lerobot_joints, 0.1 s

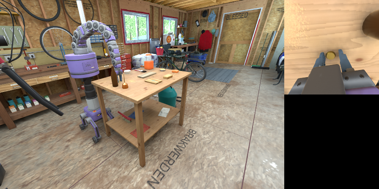R joints -8 23 -10 23 23 6 0, 505 146 872, 0 0 -100, 9 -100 0, 44. Torso joints 265. Base. Camera 1571 -631 1289, -62 66 -42, 75 66 -5
{"j1.pos": -8.2, "j2.pos": 23.3, "j3.pos": -9.6, "j4.pos": 23.2, "j5.pos": 22.5, "j6.pos": 5.9, "j7.pos": -0.4, "grip.pos": 47, "t1.pos": 265.0, "forward.pos": 0.0, "left.pos": 0.0, "turn_left.pos": 0.0}

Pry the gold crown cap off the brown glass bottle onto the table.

{"j1.pos": -6.9, "j2.pos": 23.7, "j3.pos": -10.6, "j4.pos": 22.7, "j5.pos": 22.0, "j6.pos": 6.1, "j7.pos": 1.0, "grip.pos": 48, "t1.pos": 264.5, "forward.pos": 0.0, "left.pos": -0.3, "turn_left.pos": 0.0}
